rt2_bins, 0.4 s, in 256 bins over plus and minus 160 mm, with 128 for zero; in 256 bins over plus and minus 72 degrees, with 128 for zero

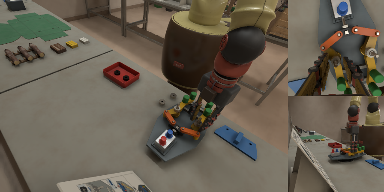R 499 240 91, 0 0 -100, -30 -95 0, 36. Base. Camera 888 255 504, -60 -39 -70, -61 79 8

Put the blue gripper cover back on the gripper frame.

0 126 131 160 128 128 128 185 128 128 128
